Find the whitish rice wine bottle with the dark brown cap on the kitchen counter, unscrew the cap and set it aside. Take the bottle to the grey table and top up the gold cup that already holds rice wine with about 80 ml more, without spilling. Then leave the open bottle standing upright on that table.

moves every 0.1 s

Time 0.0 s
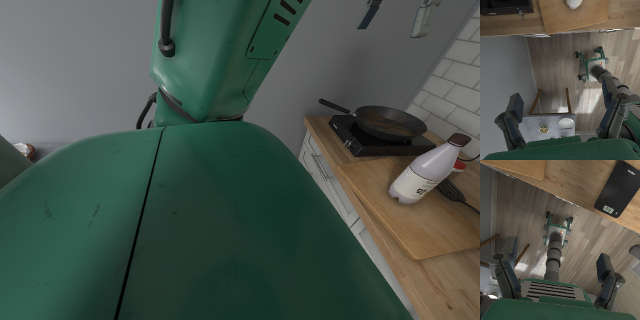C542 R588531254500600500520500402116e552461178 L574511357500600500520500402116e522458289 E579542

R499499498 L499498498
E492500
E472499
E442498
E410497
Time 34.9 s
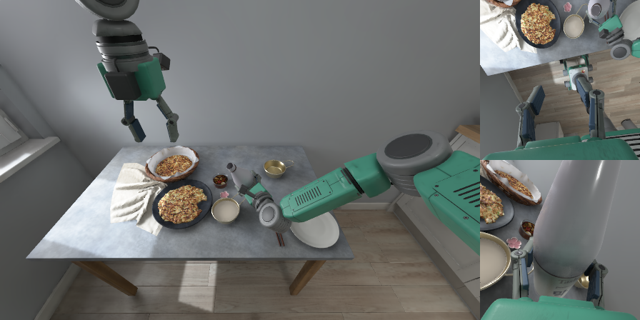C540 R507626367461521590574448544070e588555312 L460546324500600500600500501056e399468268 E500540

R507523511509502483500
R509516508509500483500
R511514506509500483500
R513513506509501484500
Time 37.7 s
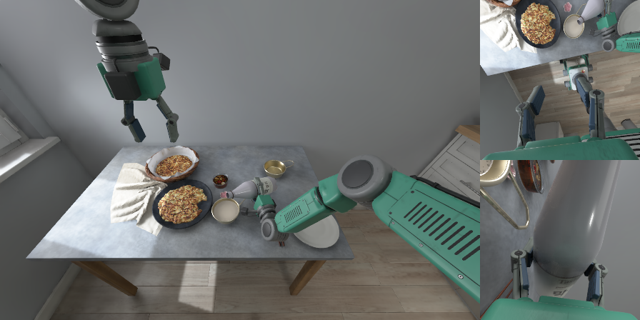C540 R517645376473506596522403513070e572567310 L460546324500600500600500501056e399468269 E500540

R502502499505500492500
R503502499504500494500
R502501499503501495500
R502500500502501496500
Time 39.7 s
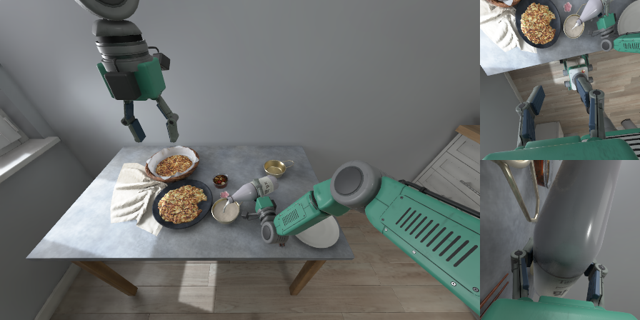C540 R518647376473502596506400503070e569570309 L460546324500600500600500501056e399468269 E500540

R501498499502500498500
R501497499501500498500
hold
R500497499
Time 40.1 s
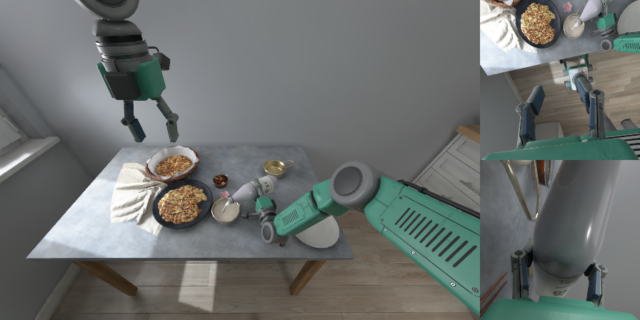C540 R518647376473501596504400502070e568570309 L460546324500600500600500501056e399468269 E500540

hold
hold
hold
hold
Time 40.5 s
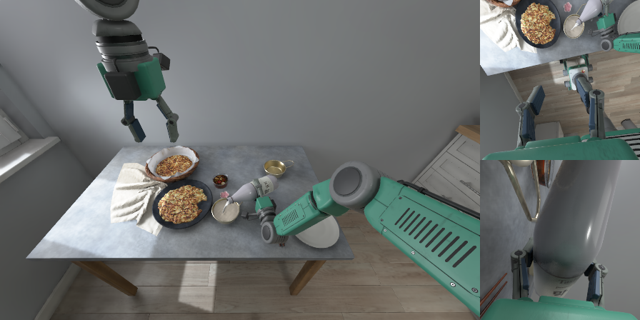C540 R518647376473501596504400502070e568570309 L460546324500600500600500501056e399468269 E500540

hold
hold
hold
hold
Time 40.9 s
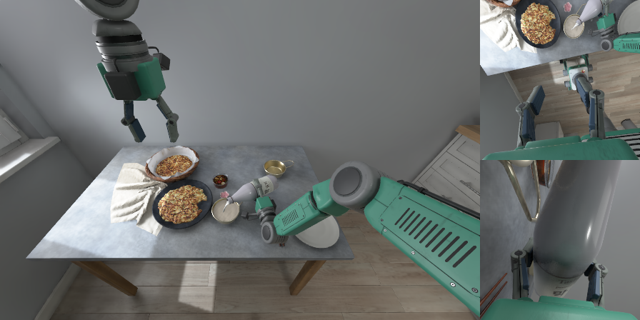C540 R518647376473501596504400502070e568570309 L460546324500600500600500501056e399468269 E500540

hold
hold
hold
hold
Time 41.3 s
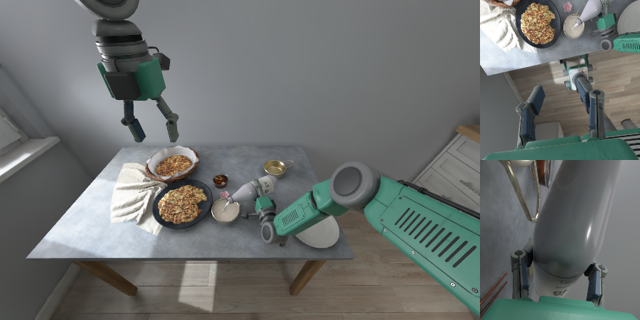C540 R518647376473501596504400502070e568570309 L460546324500600500600500501056e399468269 E500540

hold
hold
hold
hold
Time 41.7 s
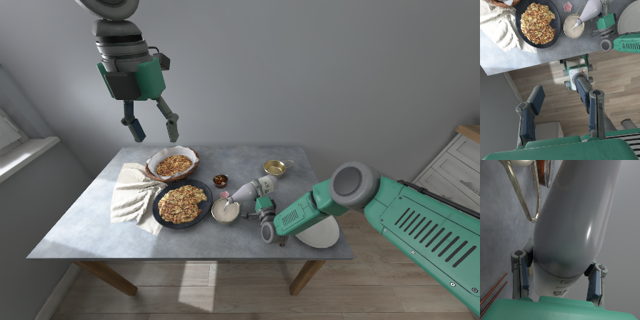C540 R518647376473501596504400502070e568570309 L460546324500600500600500501056e399468269 E500540

hold
R501498498498500505500
R501498498495500510500
R500496498492500513500
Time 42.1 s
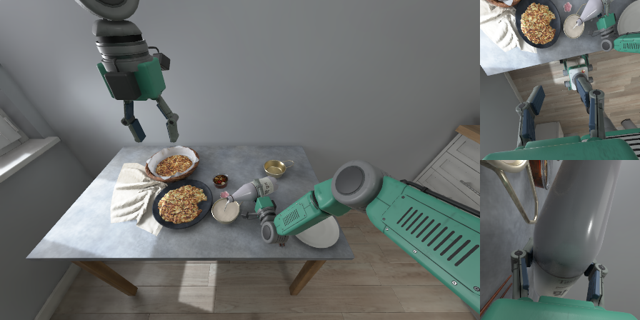C540 R518647376473503596511401506070e569570309 L460546324500600500600500501056e399468269 E500540

R499494498491500515500e512496502
R498491498492500514500
R498490497494500512500
R498491498497500507500
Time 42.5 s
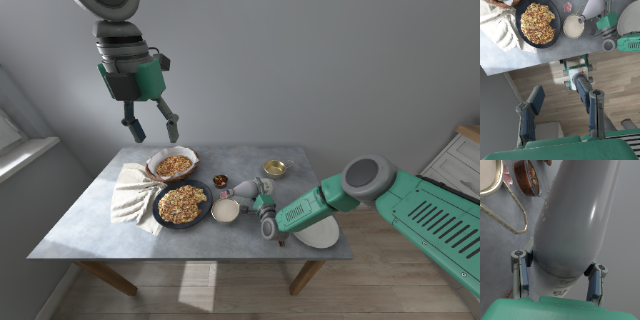C540 R517645375472509596532407519070e574567310 L460547324500600500600500501056e399468269 E500540

hold
R501497499
hold
hold
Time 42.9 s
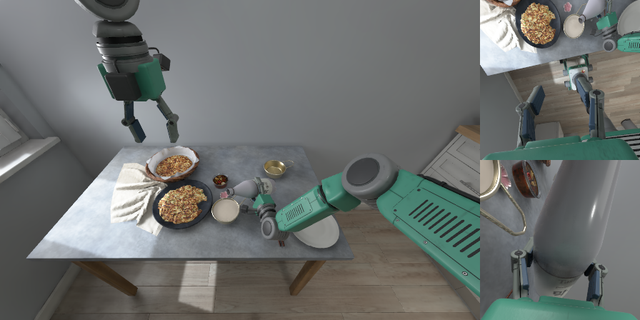C540 R517644376472509596533407519070e574567310 L460547324500600500600500501056e399468269 E500540

R501497499500500500500
hold
hold
R500498498
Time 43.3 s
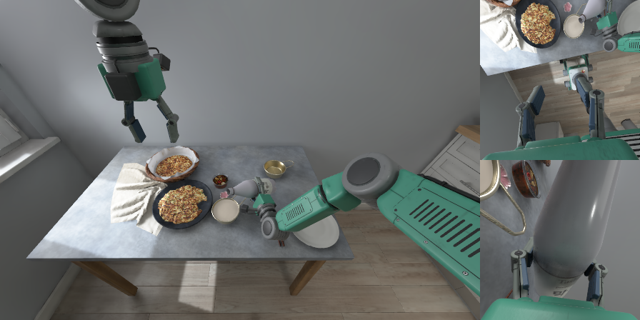C540 R517644376472509596533407519070e574566310 L460547324500600500600500501056e399468269 E500540

R500496497499500501500
R498493494497500504500
R497488490495500509500
R495484485493500513500
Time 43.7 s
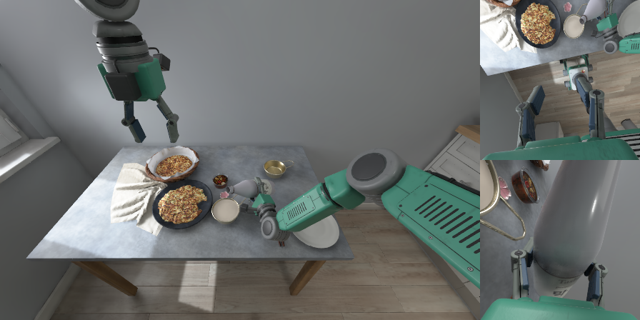C540 R516641373471513595542412524070e576564311 L460547324500600500600500501056e399468269 E500540

R494481483492500515500
R493480482492500516500
R493481482492500516500e518494500
R495483482491500516500e520496499
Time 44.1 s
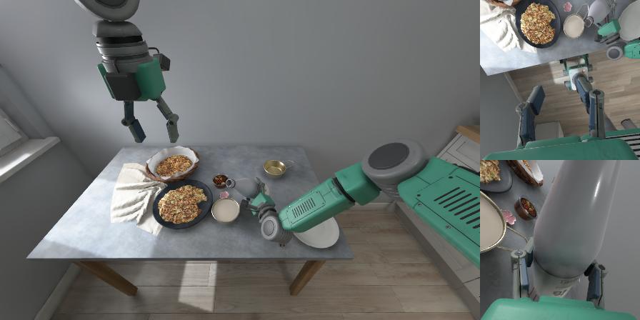C540 R513634365468518593561429535070e583559312 L460547324500600500600500501056e399468269 E500540

R497485483491500517500e517495499
R498488483491499516500e515495499
R499491483491498516500e518499497
R501494483491497516500
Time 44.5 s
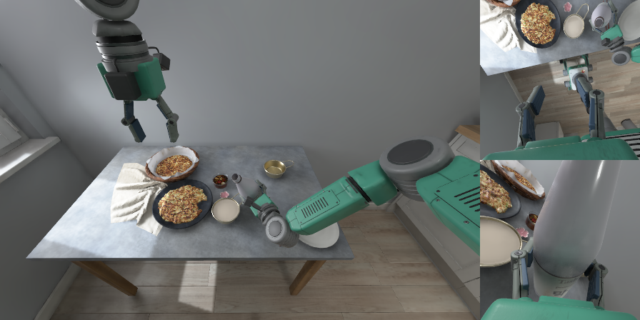C540 R512630358461523589575451545070e591557311 L460547324500600500600500501056e399468269 E500540

R502495484491497516500
R503497484491497515500
R504498484490497515500
R504500484490497515500
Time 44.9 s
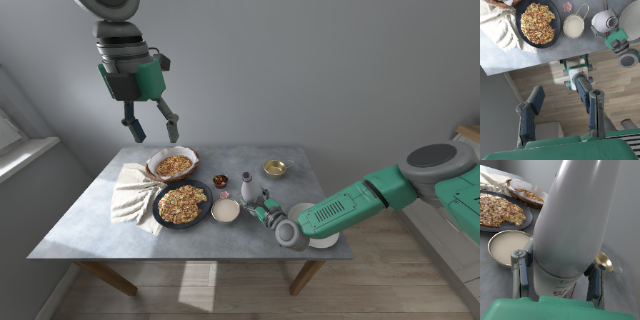C540 R513630353453525584581474553070e600558309 L460547324500600500600500501056e399468269 E500540

R504502485491498515500
R504504487491498515500
R503507490493498511500
R502513492497499505500e506517493
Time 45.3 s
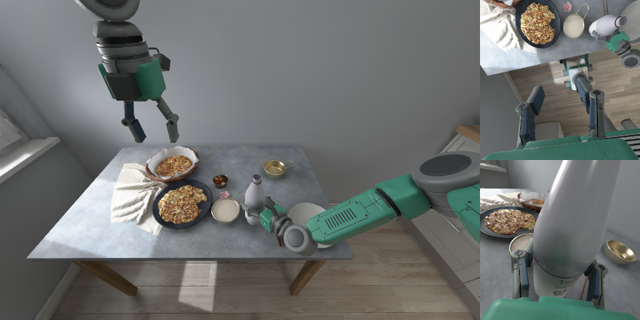C540 R514633347445526579582499558070e607562306 L459547324500600500600500501056e399468269 E500540

R502516495e500517495
R501513497500500500500
R500506499
hold
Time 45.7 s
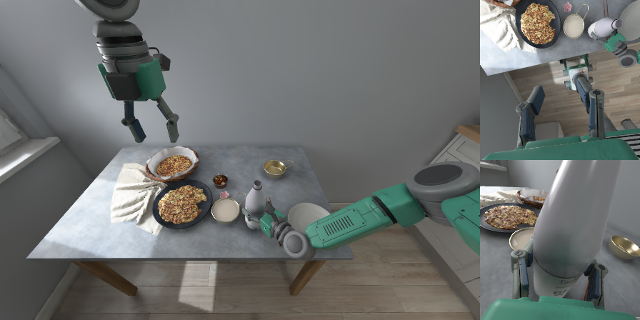C540 R514639347444525579582500557070e606567304 L459547324500600500600500501056e399468269 E500540

hold
hold
R500499499
R500501499
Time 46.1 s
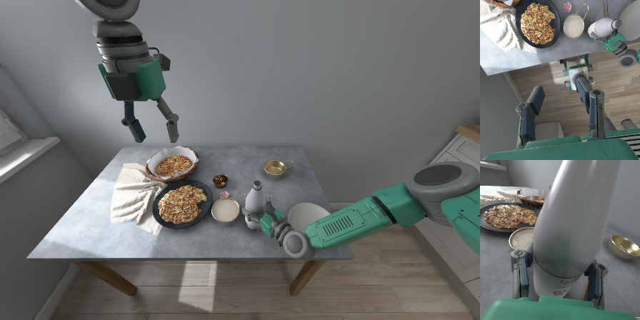C540 R514639347445525579582499557070e606568304 L459547324500600500600500501056e399468269 E500540

R500503499
R500503499
R500503498
R500504498
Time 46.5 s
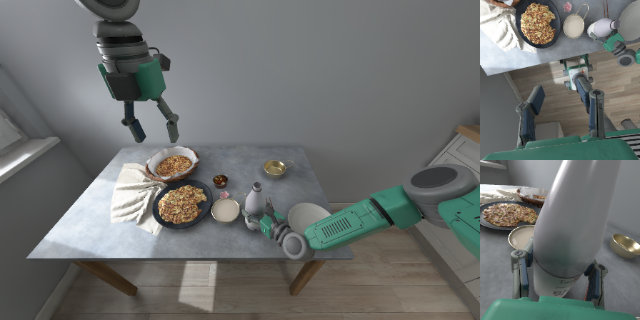C540 R514641347445525579582499558070e606569304 L459547324500600500600500501056e399468269 E500540

R500504499
R500503499
R500503499
R500498499
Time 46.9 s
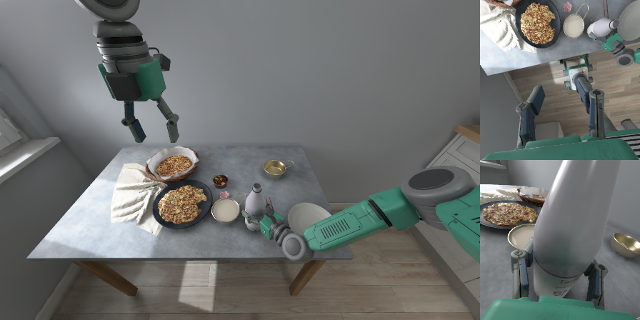C540 R514643347444525579582500557070e605570304 L459547324500600500600500501056e399468269 E500540

hold
hold
R500498499
hold
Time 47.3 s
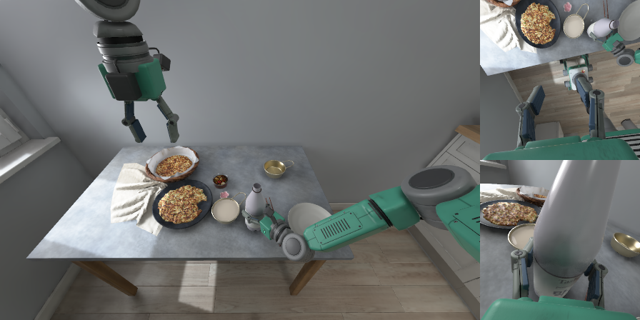C540 R514643347445525579582499557070e605570304 L459547324500600500600500501056e399468269 E500540

hold
R500498499500500500536
hold
hold
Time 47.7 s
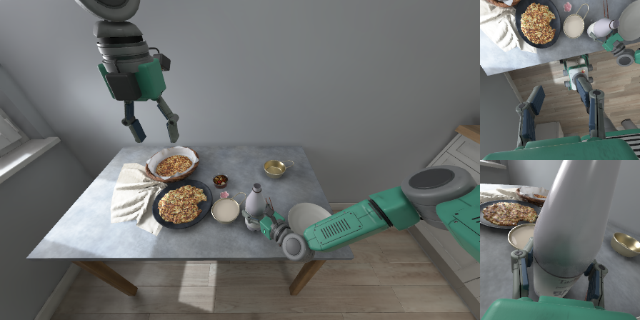C540 R514643347444525579582500557070e605570304 L459547324500600500600500501056e399468269 E500540

hold
hold
hold
R501499499500500500510
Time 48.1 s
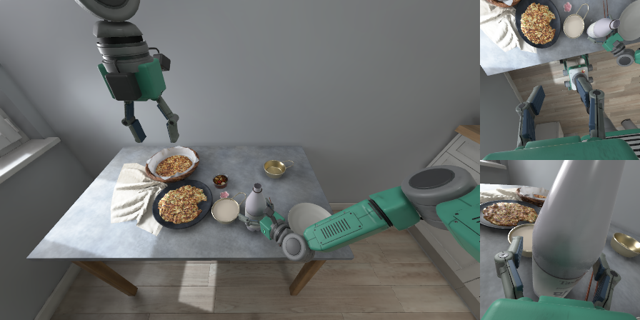C540 R514643347444525579582500557110e605570304 L459547324500600500600500501056e399468269 E500540

R502498496
R505497492
R509495486
R514494479
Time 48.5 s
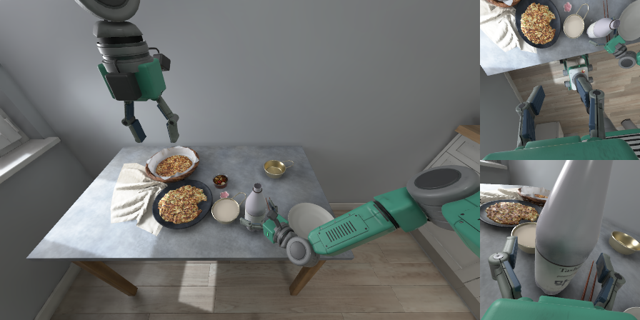C540 R517642343445526579582500557116e607569303 L459547324500600500600500501056e399468269 E500540

R518491474
R520489472
R519482473e524492490
R518475474
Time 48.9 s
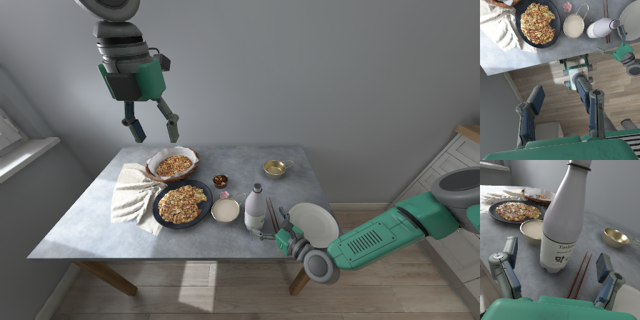C540 R526636331445526579582500557116e616567300 L459547324500600500600500501056e399468269 E500540

R515469478
R512467482
R508473487
R504482491
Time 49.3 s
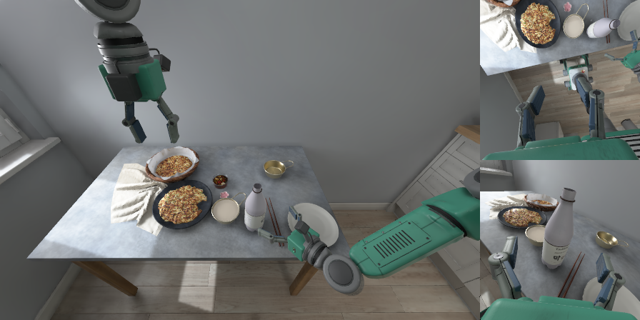C540 R530624325445526579582500557116e625559297 L459547324500600500600500501056e398468269 E500540

R502490495
hold
hold
hold
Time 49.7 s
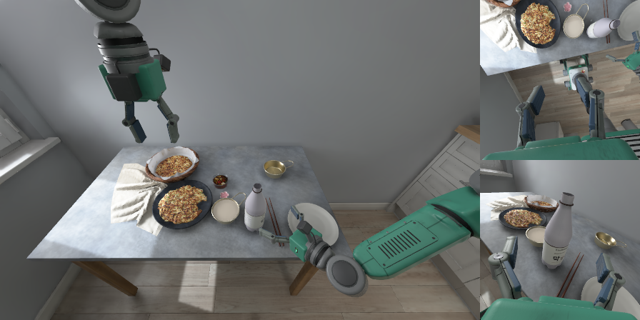C540 R531623324445525579582500557116e626558296 L459547324500600500600500501056e398468269 E500540

hold
hold
R498499500
R497499500
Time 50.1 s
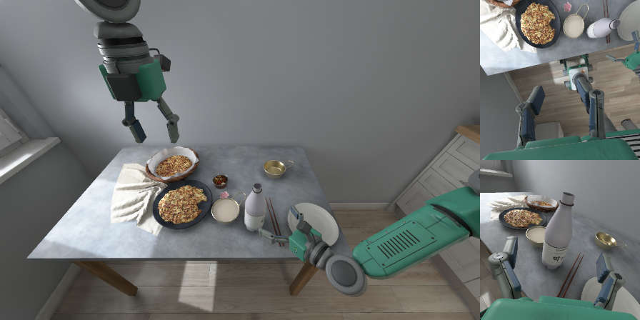C540 R530623324444525579582500557116e626558297 L459547324500600500600500501056e398468269 E500540

hold
hold
hold
hold
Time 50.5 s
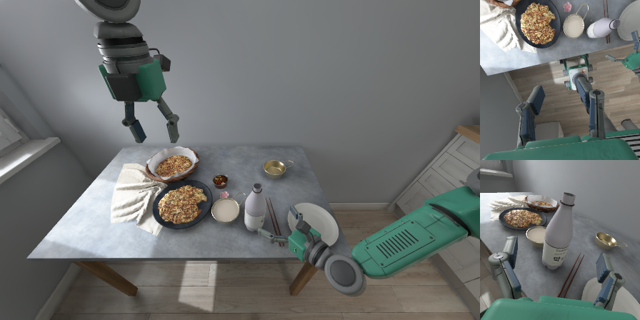C540 R530623324444525579582500557116e625558297 L459547324500600500600500501056e398468269 E500540

hold
hold
hold
hold
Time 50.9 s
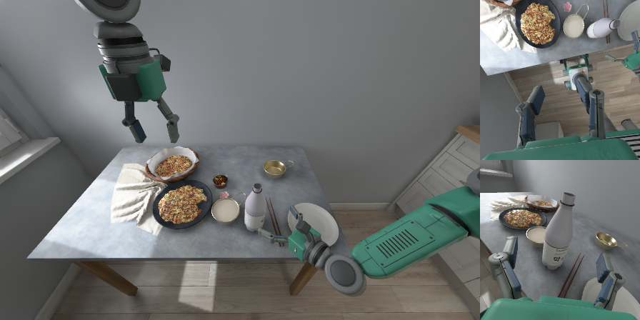C540 R530623324444525579582500557116e625558297 L459547324500600500600500501056e399468269 E500540

hold
hold
hold
hold
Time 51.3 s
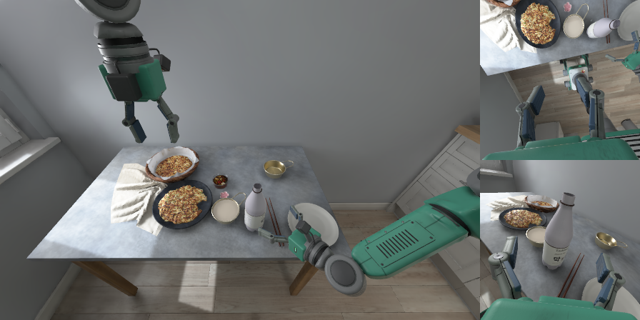C540 R530623324445525579582500557116e625558297 L459547324500600500600500501056e399468269 E500540

hold
hold
hold
hold
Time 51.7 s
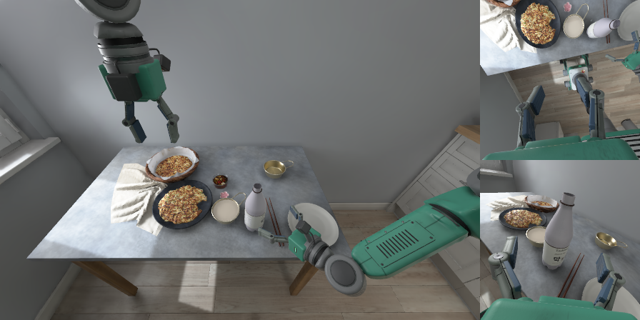C540 R530623324445525579582500557116e625558297 L459547324500600500600500501056e399468269 E500540

done
